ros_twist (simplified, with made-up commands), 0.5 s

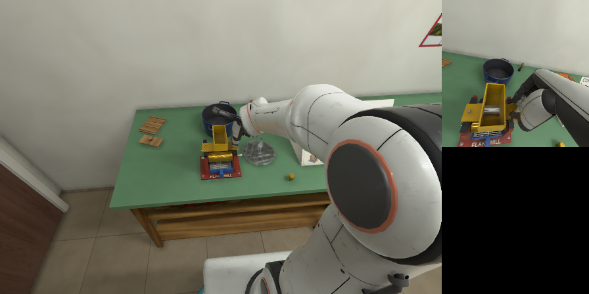R 590 44 172, 11 25 -96, 91 -41 0, 10, tips 14 45 175, 24 87 179, 9 64 89, -15 61 80, -31 60 72. Base. Head -5 48. Camera 20 150 767, 67 -6 -74, -9 -100 0

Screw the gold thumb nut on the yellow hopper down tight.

twist: {linear: {x: 0.000, y: 0.000, z: 0.000}, angular: {x: 0.00, y: 0.00, z: 0.00}}
gripper: {position: 0.024}
thumb: {thumb_x: 0.010, thumb_y: -0.020, thumb_z: 0.002}
index: {index_x: -0.003, index_y: 0.020, index_z: -0.001}
middle: {middle_x: 0.000, middle_y: -0.006, middle_z: 0.022}
ring: {ring_x: 0.000, ring_y: -0.004, ring_z: 0.011}
little: {little_x: 0.000, little_y: -0.005, little_z: 0.014}
cmd_vel: {linear: {x: 0.000, y: 0.000}, angular: {z: 0.000}}
head: {pan: 0.00, tilt: 0.00}
